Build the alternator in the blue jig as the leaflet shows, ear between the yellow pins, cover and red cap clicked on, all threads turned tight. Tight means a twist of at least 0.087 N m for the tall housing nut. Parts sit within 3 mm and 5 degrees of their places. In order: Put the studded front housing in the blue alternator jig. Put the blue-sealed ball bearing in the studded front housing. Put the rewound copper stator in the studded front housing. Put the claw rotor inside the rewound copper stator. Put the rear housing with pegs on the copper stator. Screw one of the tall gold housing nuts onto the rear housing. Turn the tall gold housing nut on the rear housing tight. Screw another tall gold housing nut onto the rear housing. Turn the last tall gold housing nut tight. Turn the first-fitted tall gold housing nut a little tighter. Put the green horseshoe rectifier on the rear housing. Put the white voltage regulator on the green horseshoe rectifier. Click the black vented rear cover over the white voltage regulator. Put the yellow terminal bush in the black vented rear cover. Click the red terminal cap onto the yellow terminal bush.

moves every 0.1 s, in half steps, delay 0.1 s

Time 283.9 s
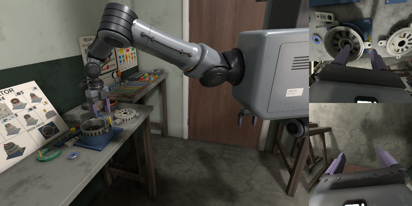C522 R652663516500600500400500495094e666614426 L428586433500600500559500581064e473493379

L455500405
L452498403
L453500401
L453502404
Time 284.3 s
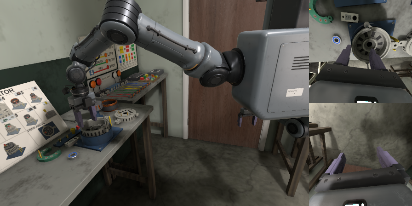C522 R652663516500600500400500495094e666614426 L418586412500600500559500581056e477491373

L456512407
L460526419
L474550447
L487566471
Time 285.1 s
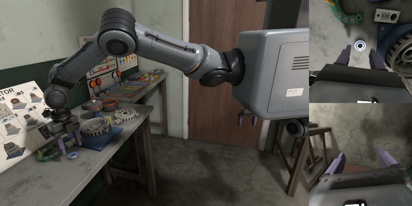C522 R653663516500600500400500495094e666614426 L408601391500600500559500581056e474498370

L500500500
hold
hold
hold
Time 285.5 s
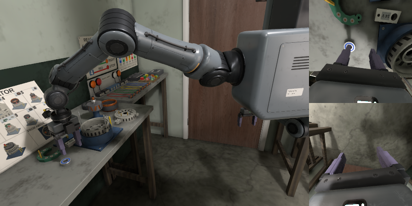C522 R652663516500600500400500495094e666614426 L408601391500600500559500581056e474498370

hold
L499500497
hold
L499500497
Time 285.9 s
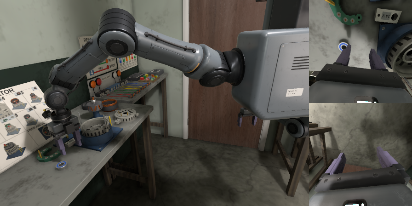C522 R652663516500600500400500495094e666614426 L408601390500600500559500581056e474498370

hold
hold
L496494491
L492488479e501502494
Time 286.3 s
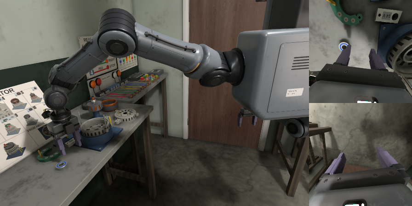C522 R652663516500600500400500495094e666614426 L407601390500600500559500581056e474498370

L483490462
L479496450
L481500451
L485502463501502498500
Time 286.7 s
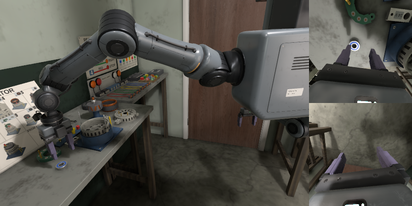C522 R652663516500600500400500495094e666614426 L404599381500600500559500581056e474499369

L492506479
L496510491
L500508500
hold
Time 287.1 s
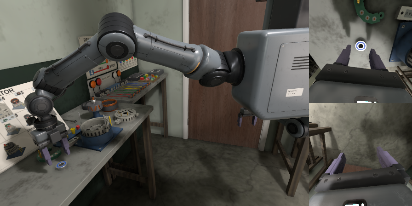C522 R652663516500600500400500495094e666614426 L402601377501600500560499580056e473500369

L500500500
hold
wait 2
L500508500
L500516500499498502500
